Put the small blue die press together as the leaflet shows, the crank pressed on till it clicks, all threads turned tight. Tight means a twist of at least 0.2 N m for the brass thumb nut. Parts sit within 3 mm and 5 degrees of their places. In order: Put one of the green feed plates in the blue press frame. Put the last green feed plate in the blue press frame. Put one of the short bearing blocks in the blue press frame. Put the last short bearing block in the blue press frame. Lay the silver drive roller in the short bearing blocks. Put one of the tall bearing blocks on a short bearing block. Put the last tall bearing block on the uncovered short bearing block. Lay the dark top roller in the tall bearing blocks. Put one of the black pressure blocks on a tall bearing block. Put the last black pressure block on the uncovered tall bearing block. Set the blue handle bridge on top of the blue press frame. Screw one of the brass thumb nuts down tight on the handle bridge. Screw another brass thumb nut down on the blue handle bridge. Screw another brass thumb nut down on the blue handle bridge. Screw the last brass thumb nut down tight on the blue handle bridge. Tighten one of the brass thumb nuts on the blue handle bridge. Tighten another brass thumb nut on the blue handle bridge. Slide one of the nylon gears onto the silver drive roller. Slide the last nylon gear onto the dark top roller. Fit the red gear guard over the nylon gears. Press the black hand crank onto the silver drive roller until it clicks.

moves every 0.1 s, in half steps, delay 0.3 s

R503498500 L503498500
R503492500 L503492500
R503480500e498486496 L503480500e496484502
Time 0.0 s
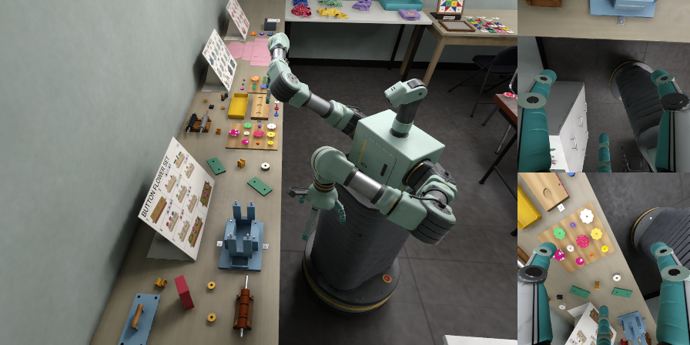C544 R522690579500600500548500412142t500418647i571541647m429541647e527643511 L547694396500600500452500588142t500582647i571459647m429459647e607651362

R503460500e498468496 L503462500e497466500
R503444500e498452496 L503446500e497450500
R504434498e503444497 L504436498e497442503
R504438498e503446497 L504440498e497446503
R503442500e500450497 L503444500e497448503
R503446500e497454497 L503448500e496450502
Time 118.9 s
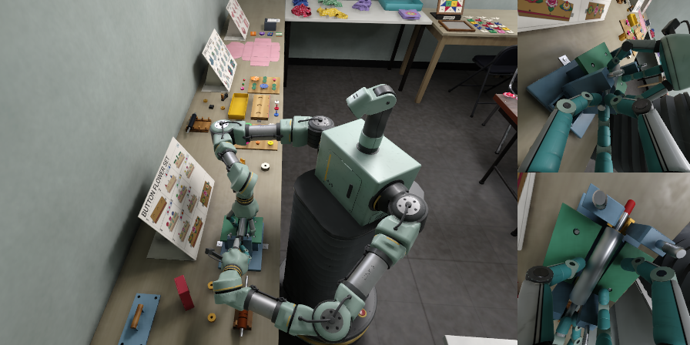C544 R489733419500600500600500494059t500461646i532519647m468519646e468676485 L484733394506546588503411546006t500510646i510494646m489494646e548701321

R502460501 L504528501518500500500i481513486m522510486
R502472501 L504530501517500499500
L502526501517500499500
R502492501 L502520501514500499500
L503514500511500499500
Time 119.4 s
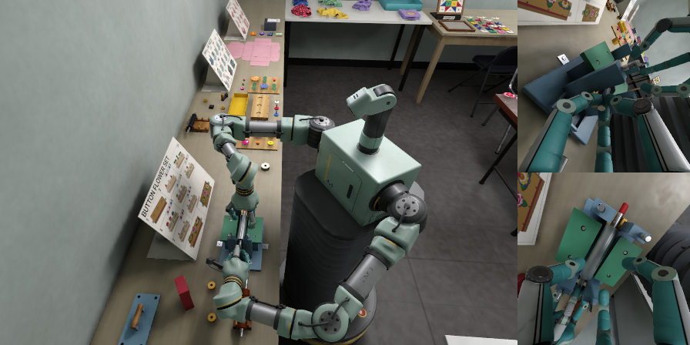C544 R489723419500600500600500494061t500461646i533519647m466519646e468670485 L484740393506534594503406533006t500510646i510494646m490494646e549709324

L503508500
hold
R503498500
L503498500500500500500
hold
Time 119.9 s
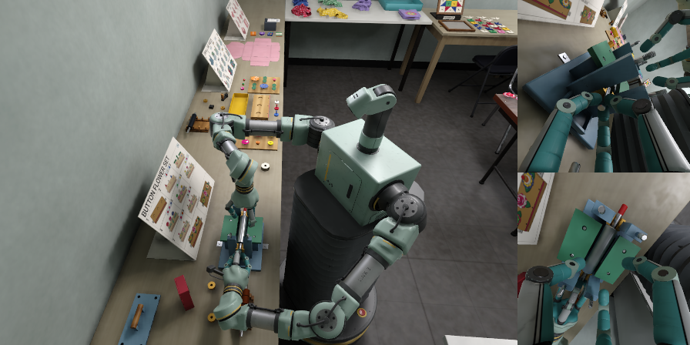C544 R489722419500600500600500494061t500461646i533519647m466519646e468670485 L484744393506525597502403525006t500510646i510494646m490494646e549713327

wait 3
L503498500
hold
hold
R503474500t500499500i501501500m499501500 Lt500493497i490506494m512505494
R503450503 Lt500499500i499500500m501500500
R501428517500504500500 L503498497t500501500i501499500m499499500
R500428540500506500500 Lt500502500i502499500m498498500
R498454575500512500500 Lt500503499i503498499m497498499
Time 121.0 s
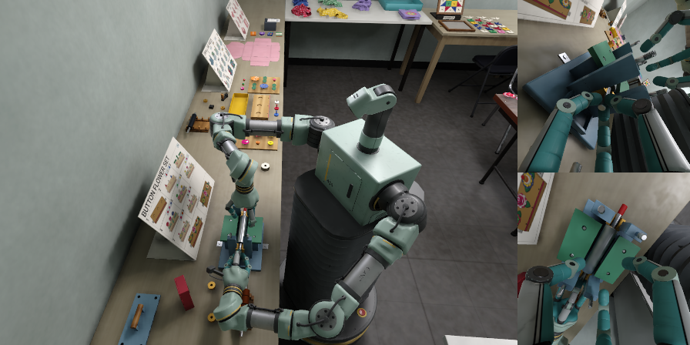C544 R489720419500600500600500494062t500461646i534520647m466520646e468667485 L484744392506525597502403525007t500511646i510494646m489494646e549713327

R495486607500516500500 Lt500508499i507496499m493496499
R494512627500520500500 Lt500512499i509495500m492495500
R494522635501522498500 L503496500t500509500
R494524635501522498500 L503496481
R496524634501522498500 L504490461494500500500
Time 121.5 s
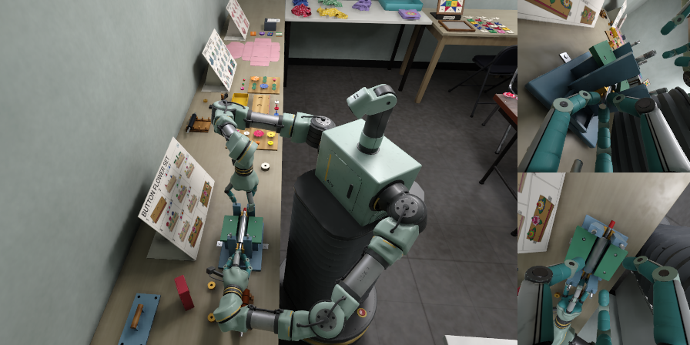C544 R488710433499600499599501486063t500460646i534520647m466520646e471663503 L484744392506525597502403525019t500517646i515491646m484491646e549713327

R496524634502520501500 L514470444476500503500
R497524632502520501500 L528446437455500503500
R495522631502520501500 L541426435439500506500
R497522632500522500500 L545418439432500505500
R496524634501522498500 L545416441429500505500
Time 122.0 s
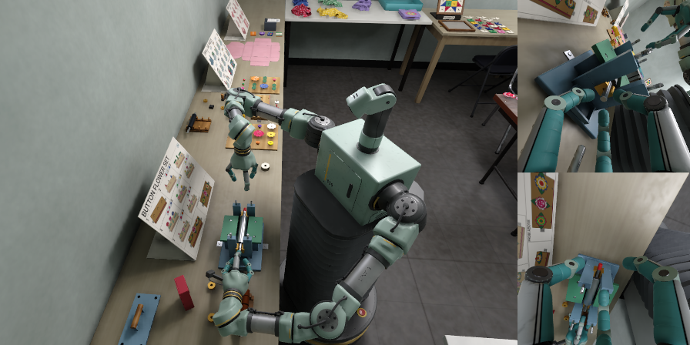C544 R486716460500600499596500471063t500460646i534520647m466520646e482667529 L484743387506529595502404529032t500524646i521488646m479488647e550710324

R493524634503522500500 L546418444428500504500
R494524632502520501500 L546418444428500504500
R494524632502520501500 L545418441428502504500
R494524632502522501500 L547418443428502504500
R495526628502520501500e601506539 L546422444429500505500e506416502
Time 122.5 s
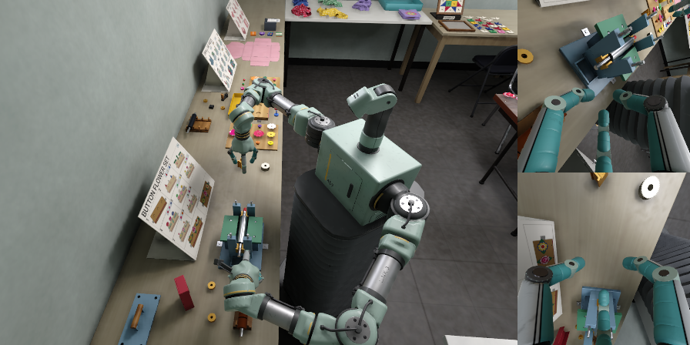C544 R484722493500600500589500454063t500460646i534520647m466520646e513671560 L494726371504576565505435576032t500524646i521488646m479488647e558678307

R497540611502518501500 L542428449435500505500e510378516
R498558588502514501500 L536436455442500503500e507384522
R500574555 L527450465456500502500e506396524
R499578528500504500500 L520468477470500501500
R501566508500502500500 L510484488
